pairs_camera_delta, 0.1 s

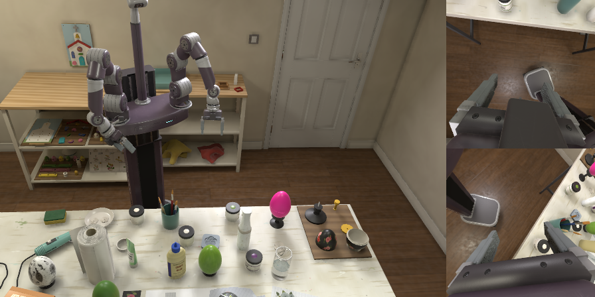R -484 2 1835, 49 63 60, 73 8 -68, 94. L -60 -88 1986, -5 95 30, -100 -4 -2, 94. Base. Camera 1407, 5 -80 -59

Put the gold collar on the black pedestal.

R: position x=-1 y=+0 z=+0 | L: position x=-1 y=+0 z=+0 | base forward=+33 left=+58 turn_left=-2.4
